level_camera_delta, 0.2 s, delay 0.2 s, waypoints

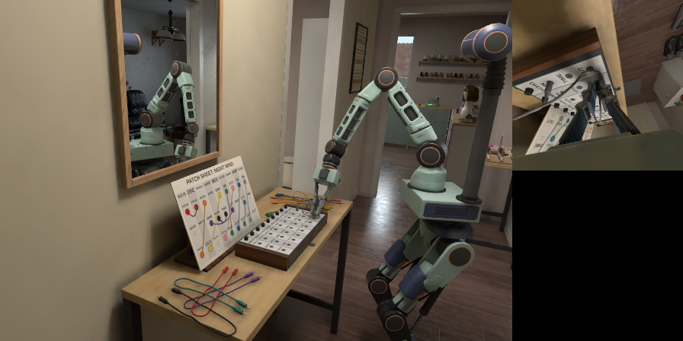R 270 567 1406, -30 85 -44, 84 2 -55, 11. Base. Camera 1450, 1 28 96, 100 -3 0

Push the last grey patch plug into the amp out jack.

R501515500502500499489 B500499500
